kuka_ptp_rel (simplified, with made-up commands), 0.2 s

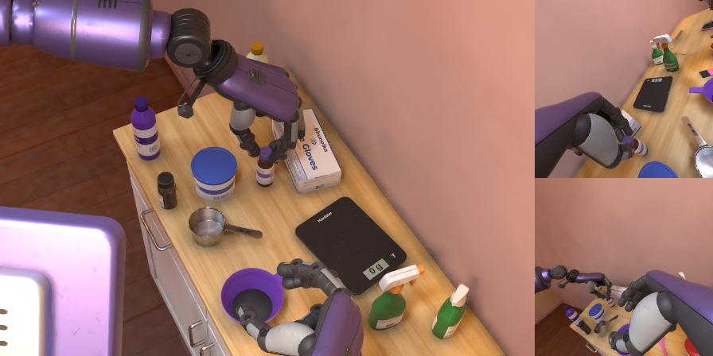R joints 70 38 -72 138 -148 56 -59, 561 96 259, -8 86 -50, 100 8 -1, 70, tips 26 34 218, 42 129 219, 11 130 219, -17 70 116, -37 69 104. L joints 112 61 -114 99 98 -44 -3, 815 436 121, 0 1 -100, -79 61 1, 17, tips 26 -59 217, 41 -103 219, 11 -103 219, -18 -75 98, -39 -74 89. Torso joints 397. Camera 183 -345 1388, 37 46 -81, 79 -61 2

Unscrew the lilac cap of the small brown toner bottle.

R: PTP_REL {A1 0.23, A2 0.01, A3 0.12, A4 0.08, A5 0.24, A6 0.11, A7 0.03}
R: GRIP(69.6)
L: PTP_REL {A1 -5.87, A2 -0.37, A3 7.88, A4 -4.32, A5 7.76, A6 -5.11, A7 -16.50}
L: GRIP(3.0)
SET_torso({t1 -2.0})
